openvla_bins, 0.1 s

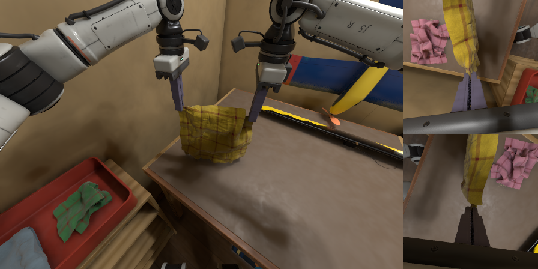R 161 -56 426, 0 70 71, 25 -69 68, 2. L -78 -98 469, -1 70 71, -25 68 -68, 3. Base. Head 0 45. Camera 1307, 0 -71 -71

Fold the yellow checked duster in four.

136 127 121 128 128 128 6 134 126 122 128 128 128 9 128 128 128 128 128
